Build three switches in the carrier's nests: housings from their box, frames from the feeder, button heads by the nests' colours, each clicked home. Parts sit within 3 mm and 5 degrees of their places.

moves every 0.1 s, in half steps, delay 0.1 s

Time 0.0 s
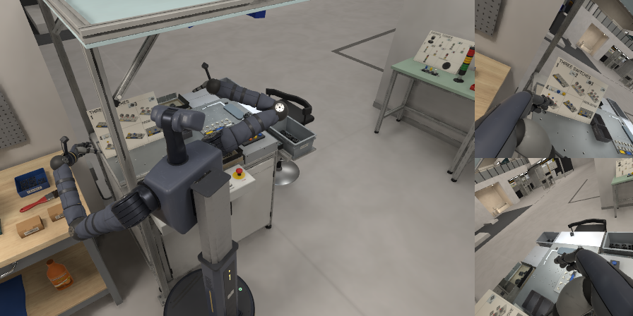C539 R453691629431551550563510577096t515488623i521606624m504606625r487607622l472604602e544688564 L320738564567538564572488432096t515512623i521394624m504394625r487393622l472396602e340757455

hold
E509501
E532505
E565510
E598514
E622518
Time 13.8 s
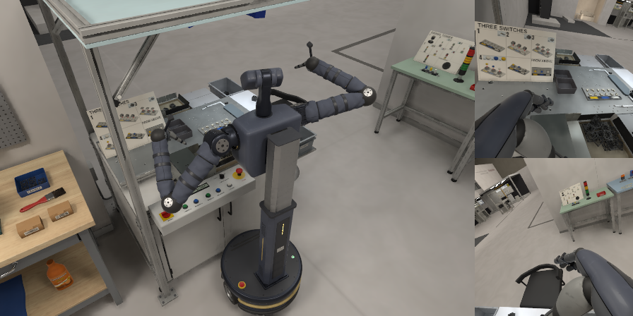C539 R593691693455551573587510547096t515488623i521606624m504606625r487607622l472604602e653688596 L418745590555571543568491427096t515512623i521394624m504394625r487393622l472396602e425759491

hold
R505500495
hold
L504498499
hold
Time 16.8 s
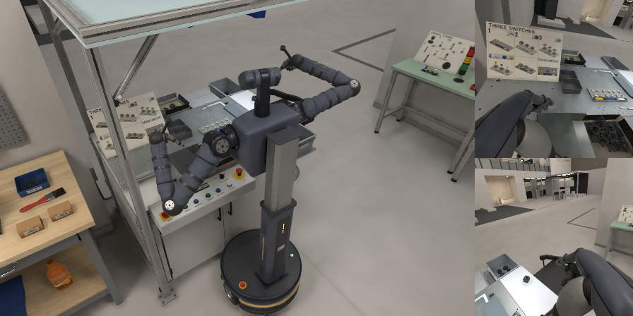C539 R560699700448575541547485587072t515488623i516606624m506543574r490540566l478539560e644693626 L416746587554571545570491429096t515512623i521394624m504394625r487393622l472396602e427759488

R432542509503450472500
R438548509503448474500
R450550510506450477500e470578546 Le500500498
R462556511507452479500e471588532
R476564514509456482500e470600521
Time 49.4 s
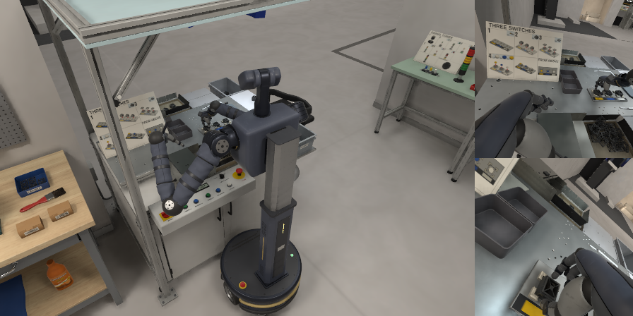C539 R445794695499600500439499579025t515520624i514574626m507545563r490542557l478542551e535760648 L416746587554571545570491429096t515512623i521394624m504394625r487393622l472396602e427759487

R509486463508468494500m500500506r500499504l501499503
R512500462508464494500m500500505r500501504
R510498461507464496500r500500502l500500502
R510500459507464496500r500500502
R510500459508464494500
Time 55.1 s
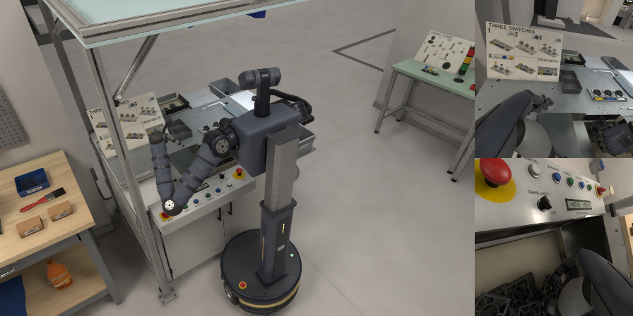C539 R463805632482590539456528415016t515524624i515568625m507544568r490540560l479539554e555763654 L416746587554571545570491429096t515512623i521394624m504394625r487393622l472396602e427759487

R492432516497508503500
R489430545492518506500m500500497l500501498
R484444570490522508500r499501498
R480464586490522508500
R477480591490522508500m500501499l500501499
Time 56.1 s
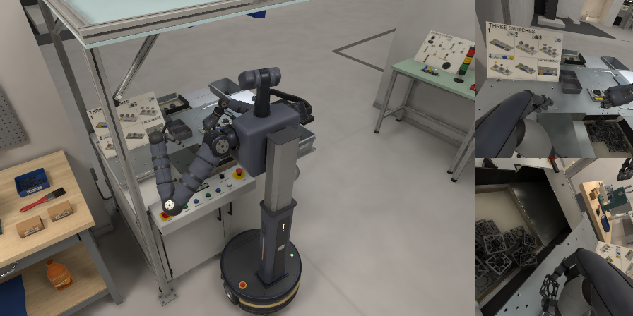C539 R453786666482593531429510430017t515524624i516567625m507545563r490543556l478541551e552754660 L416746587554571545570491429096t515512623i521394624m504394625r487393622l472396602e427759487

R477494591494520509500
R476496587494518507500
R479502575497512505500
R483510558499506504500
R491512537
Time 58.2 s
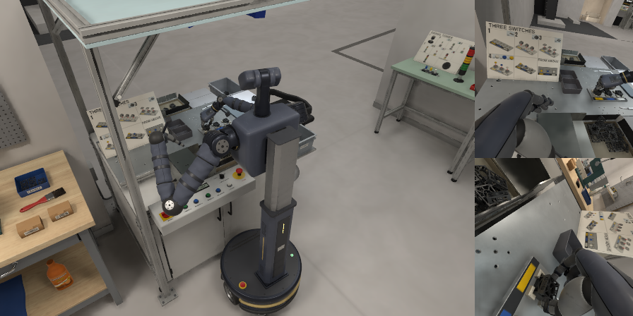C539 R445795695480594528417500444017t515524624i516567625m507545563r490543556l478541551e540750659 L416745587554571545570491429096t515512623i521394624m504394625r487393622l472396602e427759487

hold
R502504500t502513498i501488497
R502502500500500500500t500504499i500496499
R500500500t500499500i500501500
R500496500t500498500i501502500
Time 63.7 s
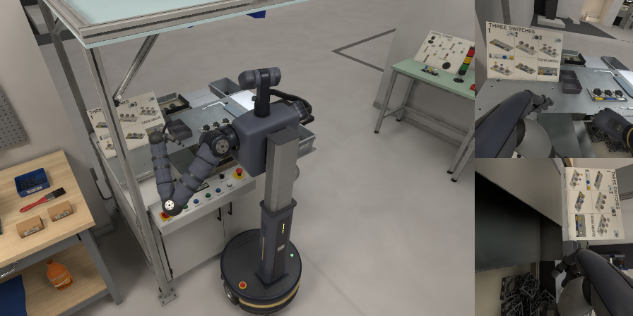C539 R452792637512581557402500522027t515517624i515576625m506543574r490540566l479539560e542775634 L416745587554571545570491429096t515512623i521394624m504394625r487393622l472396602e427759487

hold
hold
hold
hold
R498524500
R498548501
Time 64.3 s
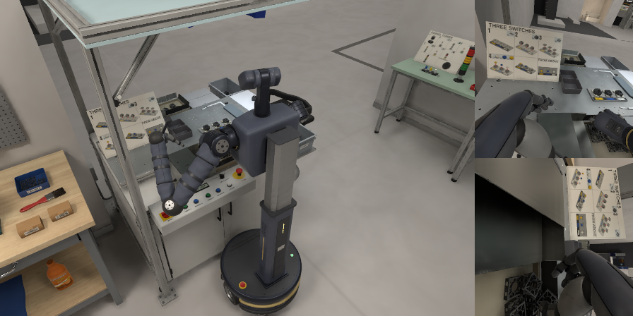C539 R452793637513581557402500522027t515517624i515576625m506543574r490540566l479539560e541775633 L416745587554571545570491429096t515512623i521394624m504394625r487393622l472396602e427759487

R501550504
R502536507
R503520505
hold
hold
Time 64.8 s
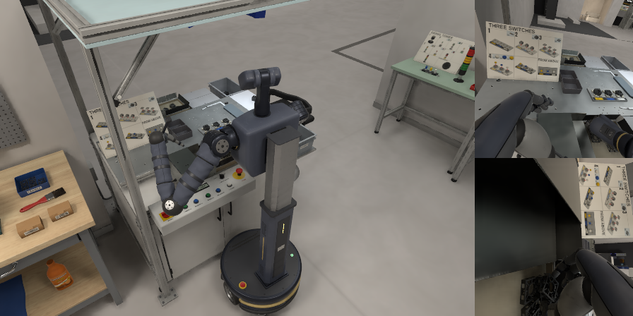C539 R452803638513581557402500522027t515517624i515576625m506543574r490540566l479539560e544778632 L416745587554571545570491429096t515512623i521394624m504394625r487393622l472396602e427759487

hold
Rt500505500i500496500
hold
Ri500496500
Rt500504500i500496500
Ri500496500
Rt500504500i500496500
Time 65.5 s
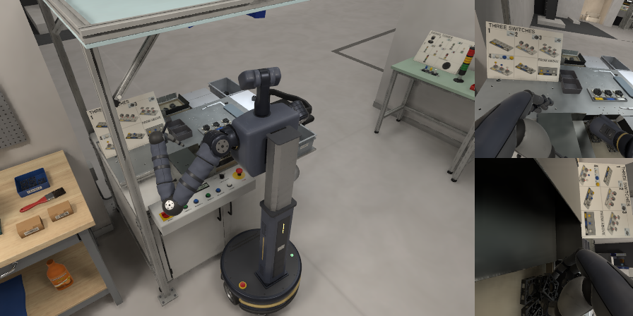C539 R452803638513581557402500522020t515522624i515571625m506543574r490540566l479539560e544778632 L416746587554571545570491429096t515512623i521394624m504394625r487393622l472396602e427759487

Rt500501500i500499500
Rt501507499i501493499m500500499r500500499l500501499
Rt501513497i501487497m500500497r500500497l501500497
Rt501516495i502483495
Rt501516496m500500497r500500497l501500497
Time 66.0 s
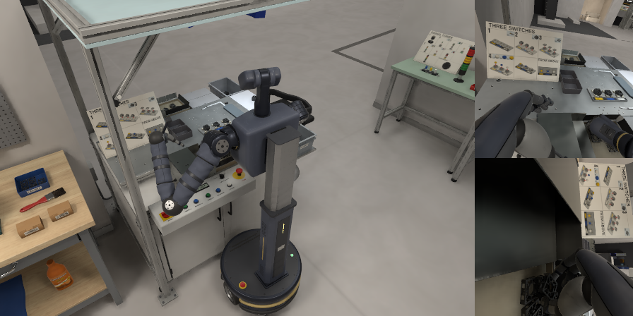C539 R452803638513581557402500522017t515525624i515569625m506543573r490540565l479539558e544778632 L416746587554571545570491429096t515512623i521394624m504394625r487393622l472396602e427759487

Rt501517496i502482495m500500497r500500497l500500497
Ri502483496m500500497
Rm500500497r500500497l500500498
Rm500500497r500500497l500501498
R500482502498498500500
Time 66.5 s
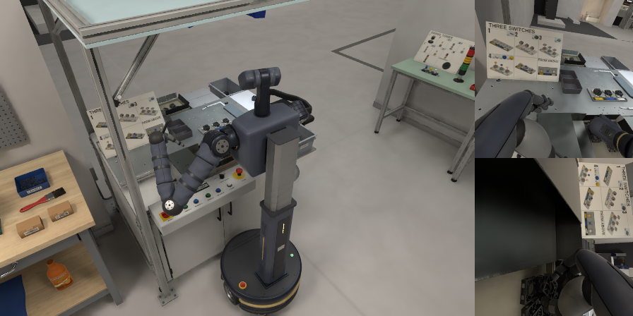C539 R452803638513581557402500522016t515525624i515568625m506544568r491540561l479539554e544778632 L416746587554571545570491429096t515512623i521394624m504394625r487393622l472396602e427759487

R499448504498494500500m500500497r500501498l500501498e491484520
R504434517496486499500
R508448539492476498500
R511464563488468497500m500501498r499501499l500501499
R514474582488464497500
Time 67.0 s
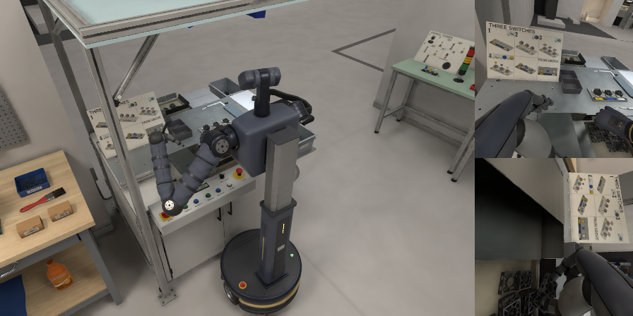C539 R453792642508583555401502511016t515525624i515568625m506544564r491541558l479540552e545774639 L416746587554571545570491429096t515512623i521394624m504394625r487393622l472396602e427759487

R515482595488464499500
R515488603488466499500r500501499
R514490605488466499500
R516490607486464498500
R515492609486464498500
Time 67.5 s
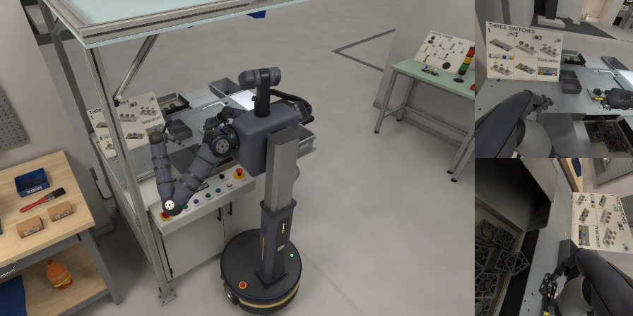C539 R456787667493589546403504478017t515525624i515568625m506545563r490542556l478541551e559763655 L416746587554571545570491429096t515512623i521394624m504394625r487393622l472396602e427759487

R515492609488466499500
R514492605488468499500
R513492602490468498500
R511500587492474498500
R507510568
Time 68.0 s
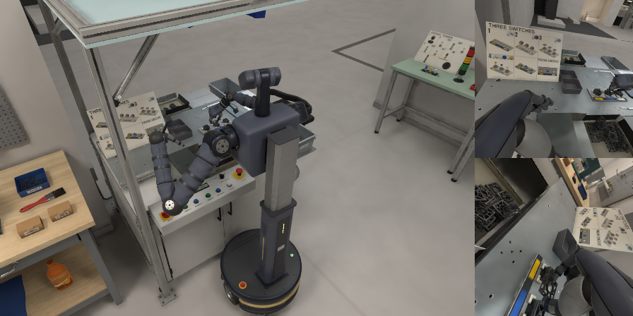C539 R459785697482593531415501448017t515525624i515568625m506545563r490542556l478541551e557749664 L416745587554571545570491429096t515512623i521394624m504394625r487393622l472396602e427759487

R506514543500496500500
R504506517
R501500502500500500500
hold
hold
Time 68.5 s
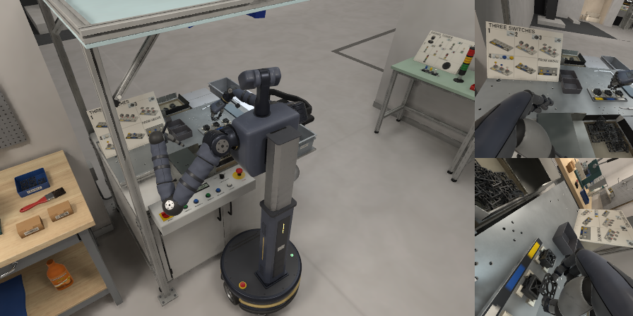C539 R461787707481594528418500443017t515525624i515568625m506545563r490542556l478541551e552745665 L416746587554571545570491429096t515512623i521394624m504394625r487393622l472396602e427759487

R500514498507498506500
R503528497511494513500
R503530497508496510500
R500522498
R498516500
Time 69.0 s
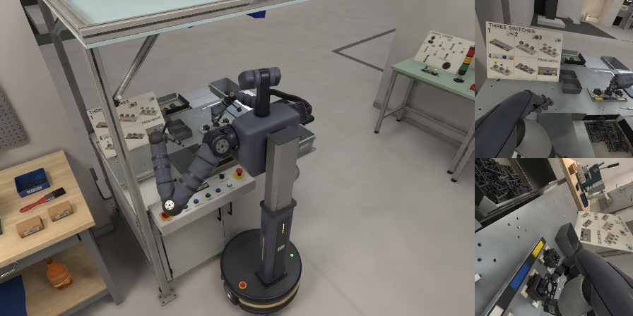C539 R461791706474591532419498441017t515525624i515568625m506545563r490542556l478541551e555750664 L416745587554571545570491429096t515512623i521394624m504394625r487393622l472396602e427759487

R498514500
R500514500
R502512500
R502508500
hold
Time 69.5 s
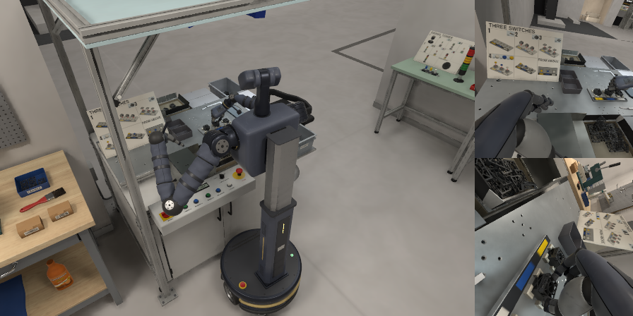C539 R460794706474591533419498441016t514525624i515568625m506545563r490542556l478541551e555751663 L416745587554571545570491429096t515512623i521394624m504394625r487393622l472396602e427759487

hold
R500504500t501513497i502487497r500501499
R500502500t501504499i501496499r500501500
R500500500t500499500i500501500r500499500
R500496500t500498500i500502500r500499500
R502484499t500497500i500503500
R503474497502500500500t500497500i500503500
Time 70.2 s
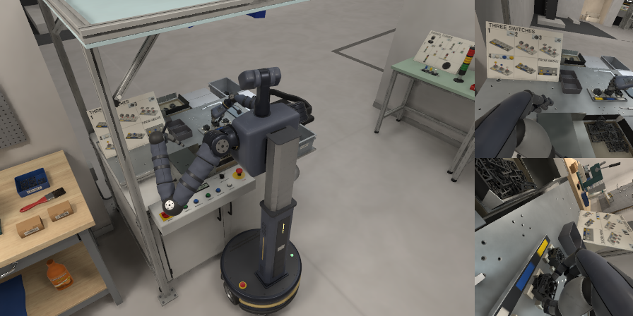C539 R460794706474591532419498441019t514523624i515570626m506545563r490542556l478541551e555751663 L416746587554571545570491429096t515512623i521394624m504394625r487393622l472396602e427759487

R503480497
Rt501499500m500499505r500499502l500500503
Rm500498507r500499506l500499503
Rm500498508r500499505l501498506
Rt500504500i500495500m500500507r500500508l501498506
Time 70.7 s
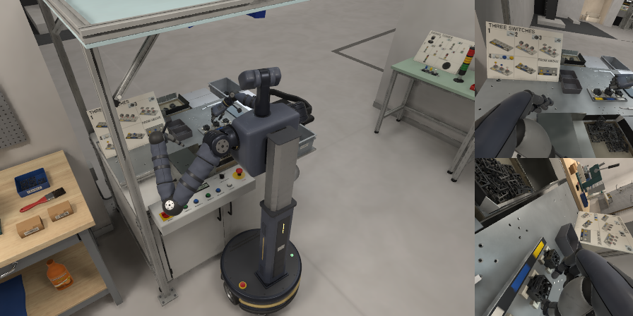C539 R461791706474591533419499441023t514521624i515573626m506543567r490541558l478541553e556750663 L416745587554571545570491429096t515512623i521394624m504394625r487393622l472396602e427759487

R500498500t500505500i500494500m500501505
Ri500494500l500500503
Rt500504500i500494500
Rt500503500i500494500
Rt500503500i500494500
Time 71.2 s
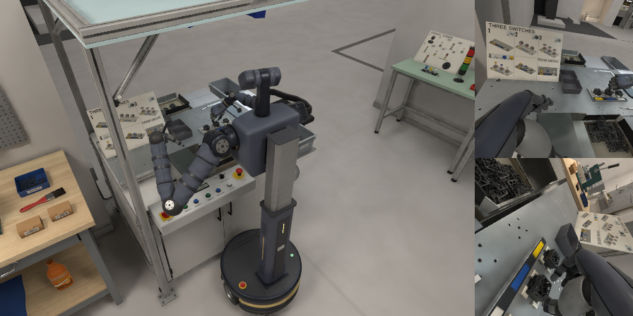C539 R461790706474591533419499441015t515526624i515567626m506543574r490541566l479539560e556750663 L416745587554571545570491429096t515512623i521394624m504394625r487393622l472396602e427759487

Rt500504500i501493500
R500502500t500504500i501494500
Rt500504500i501493500
Rt500504500i501494500
Rt500504500i501493499
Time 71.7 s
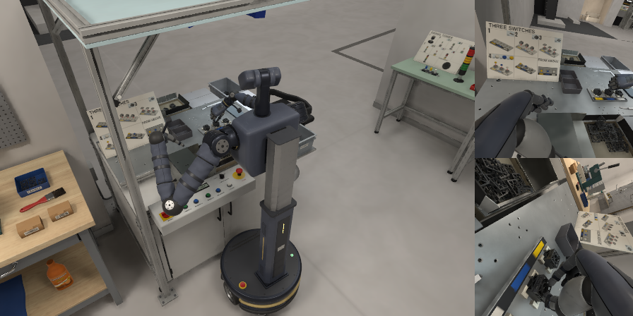C539 R461791706474591533419499441004t515531624i516557626m506544574r490541566l479539560e556750663 L416746587554571545570491429096t515512623i521394624m504394625r487393622l472396602e427759487

R500502500t500504500
Rt500504500
R500502498t500504500
R500504498t500505500
R502510500t500505500
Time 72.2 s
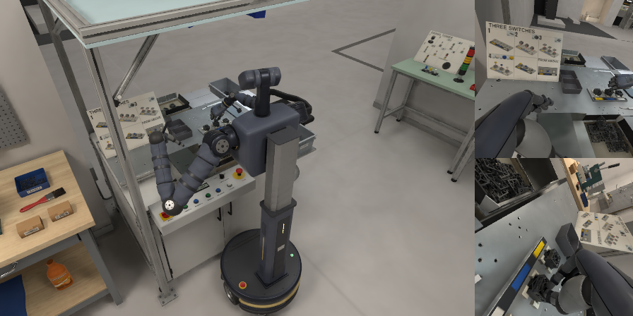C539 R460791706474591533419499441000t515537624i517551625m506544574r490541566l479539560e556750663 L416746587554571545570491429096t515512623i521394624m504394625r487393622l472396602e427759487

R504518501t500505500
R504526499t501503499i500498499r500500499
R502534500499500498500t503507498i501493498m500500498r500500498l500500498
R502540500t504509497i502491497m500500497r500500497l501500497
R502546500m500500497r500500497
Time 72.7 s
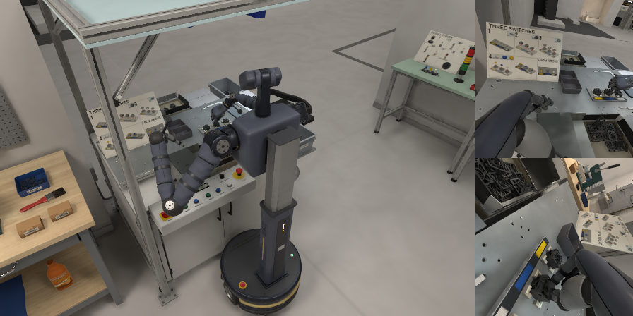C539 R461792705473590534419498441000t511540624i517551625m506544574r490541566l479539559e556751663 L417745587554571545570491429096t515512623i521394624m504394625r487393622l472396602e427759487

Rm500500497r500500497l501501497
R501544502i501492497m500500497r500500497
Rm500500497l500500498
R507540504m500500497r500500497l500500498
R507534504t507507498i500497499
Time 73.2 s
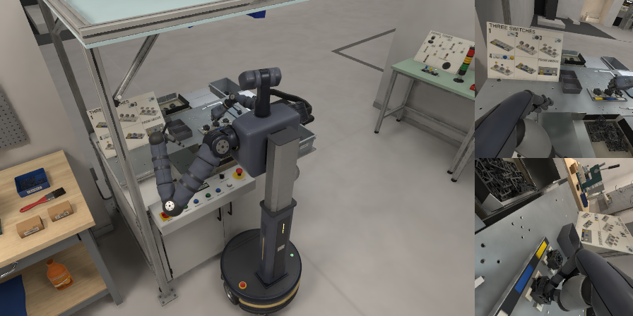C539 R460793705473590534419498441000t509541623i518546624m506544569r491541561l479540555e556752662 L416745586554571545570491429096t515512623i521394624m504394625r487393622l472396602e427759487

R507506498499502498500t506500500i499504501m500499500r499500500l500501500
R504476485t506486502i498519503m500500504r500500502l501499502
R505466450498510500500t506477501i498527501m500500506r500500506l500499505
R510472412496516499500t505479501i498526502m500501506 L502498499
R517488393495518497500i499520499r500500504l500500503
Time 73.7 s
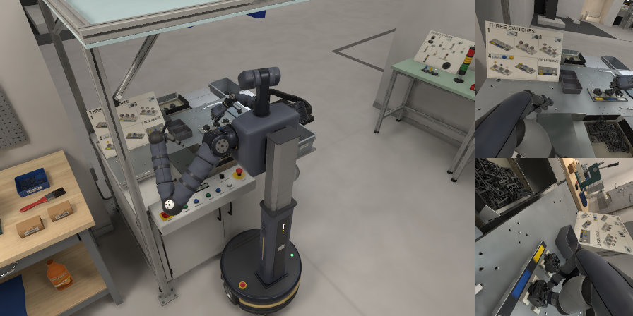C539 R461789700475591534417498444006t514531625i516560627m506543571r490540562l479539556e561753663 L416746588554571545570491429096t515512623i521394624m504394625r487393622l472396602e427759487

R517496395493520496500i499507499l500500502e542520488
R516504397493520496500
R516504399493518496500i500499499
R516502397493520496500
R517502395493520496500
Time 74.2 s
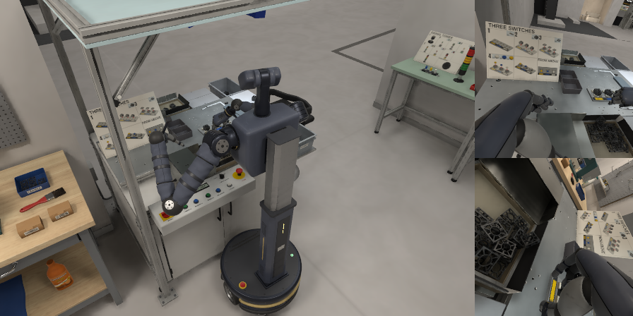C539 R466788672484593533409499459027t515518625i515576626m506544574r490540566l479539560e572760659 L416746588554571545570491429096t515512623i521394624m504394625r487393622l472396602e427759487

R516508397493518496500
R514516406493516496500
R511520424495512497500
R510518445497508497500 L500500500
R506512470
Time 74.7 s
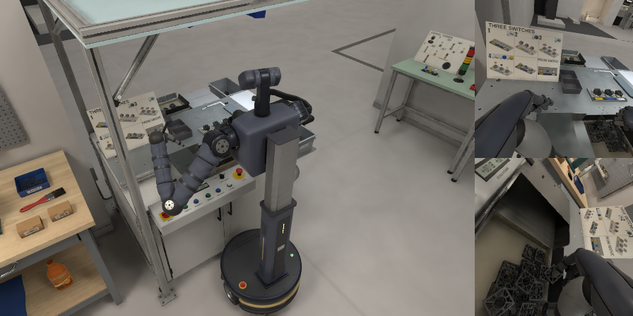C539 R471791645492595530403499475027t515518625i515576626m506544574r490540566l479539560e572768651 L416746587554571545570491429096t515512623i521394624m504394625r487393622l472396602e427759487

hold
hold
R500500502500502500500
hold
hold
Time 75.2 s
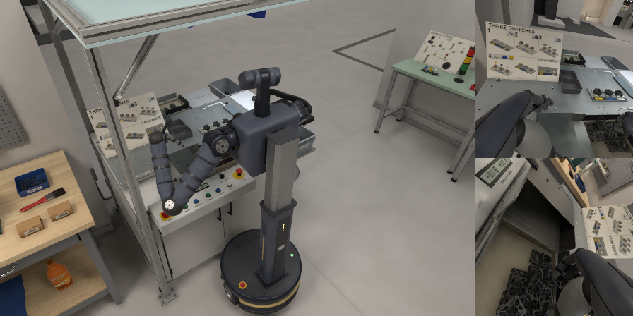C539 R472793642493595529403500477027t515518625i515576626m506544574r490540566l479539560e572770649 L416746587554571545570491429096t515512623i521394624m504394625r487393622l472396602e427759487

R501524496498498500500
R501548496
R502552499
R502538500
R500520502
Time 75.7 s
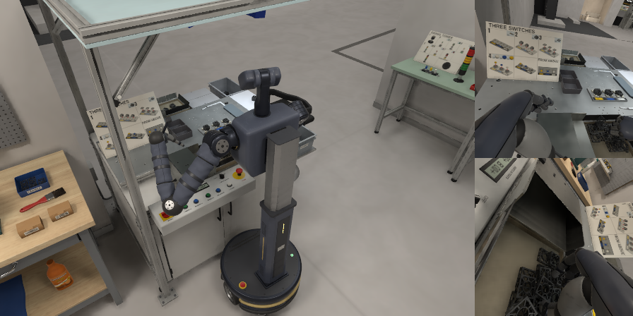C539 R472800641493596528403500476027t515518625i515576626m506544574r490540566l479539560e574772647 L416746587554571545570491429096t515512623i521394624m504394625r487393622l472396602e427759487

R500508500
hold
hold
hold
hold
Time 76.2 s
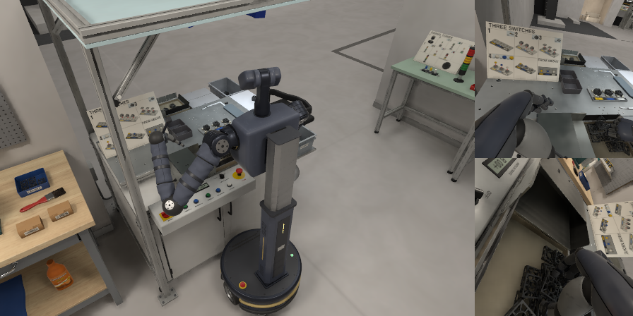C539 R472803641493596528403500476028t515517625i515576626m506544574r490540566l479539560e575773646 L416746587554571545570491429096t515512623i521394624m504394625r487393622l472396602e427759487

Rt500501499
hold
hold
hold
Rt500499501
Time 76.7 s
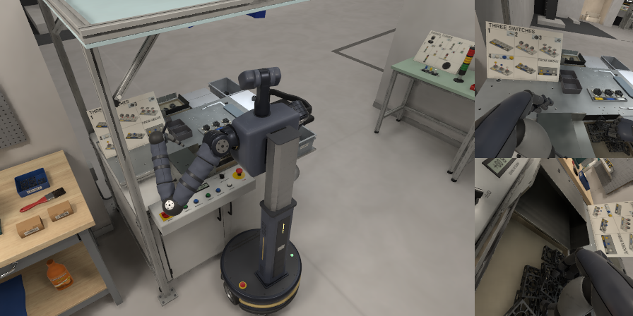C539 R472803641493596529403500476027t515518624i515576626m506544574r490540566l479539560e575773646 L416746587554571545570491429096t515512623i521394624m504394625r487393622l472396602e427759487

Rt500504501i500495500
hold
Rt500505500i500495500
Rt500505500i500494500
Rt500505500i500494500
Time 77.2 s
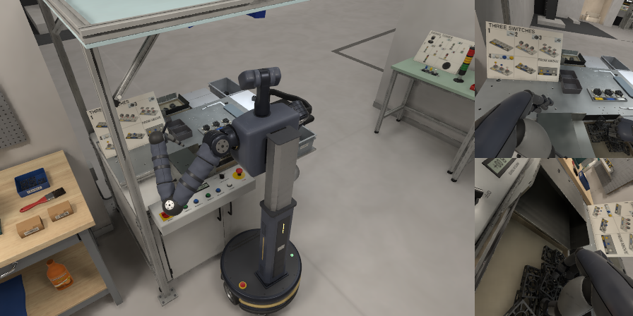C539 R472803641493596528403500476021t515522625i515572626m506544574r490540566l479539560e575773646 L416745587554571545570491429096t515512623i521394624m504394625r487393622l472396602e427759487

Rt500505500i500497500
Rt500505499i500495499l500500499
Rt501512497i502488497m500500497r500500497l500500498
Rt502517495i503482495l501500497
Rm500500497
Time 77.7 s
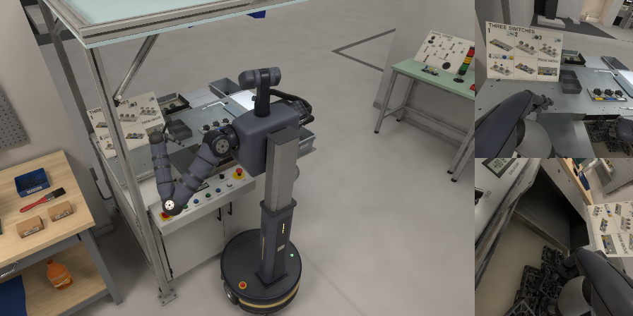C539 R472803641493596528403500476017t515524625i515569626m506544574r491540565l479539559e575773646 L416746587554571545570491429096t515512623i521394624m504394625r487393622l472396602e427759487

Rt501518495i502481494m500500497r500500497l501501497
Rm500500497
Rm500500497r499500497l500500498
Rt502518495m500500497r499500497l500500498
hold
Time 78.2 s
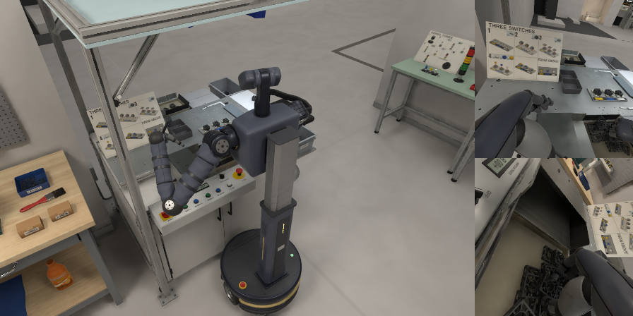C539 R472803641493596528403500476016t515525624i515568625m507544569r490540561l479540555e575773646 L416746587554571545570491429096t515512623i521394624m504394625r487393622l472396602e427759487

Ri503482495m500500497r500501497l500501498
R500478500500502500500
R501448502498506500500m500500497l500501498
R501442511498514501500
R502456525496524501500m500501498r500501499l500501499
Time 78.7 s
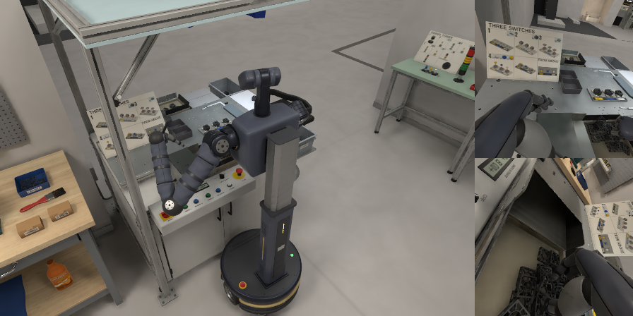C539 R472798642494596528402500478016t515525624i515568625m507544565r490541557l478541552e573772647 L416745587554571545570491429096t515512623i521394624m504394625r487393622l472396602e427759487

R501468537493532502500
R500474541493534502500
R502480550495536503500r500501499
R504486565495534503500
R505492576495534503500
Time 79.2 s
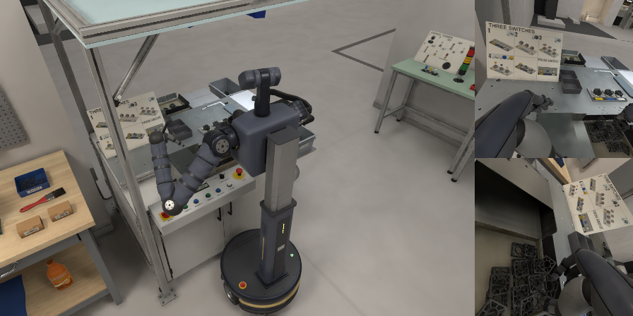C539 R472789652499597524400497507017t515525624i515568625m507545563r490542556l478542551e570771648 L416746587554571545570491429096t515512623i521394624m504394625r487393622l472396602e427759487

R506494582495534503500
R506494582495534503500
R506494582496534501500
R504494582496534501500
R506494582495534503500
